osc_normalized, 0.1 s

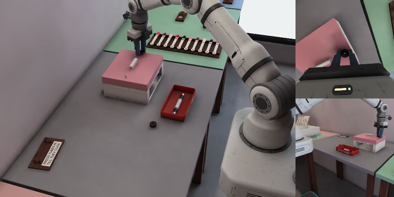R 635 -389 123, 0 0 -100, -39 -92 0, 25. Base. Camera 119 924 992, 27 -73 -63, -94 -33 -2

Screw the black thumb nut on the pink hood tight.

[0.000, 0.000, 0.000, -0.001, 0.000, -0.004, 0.31, 0.000, 0.000, 0.000]
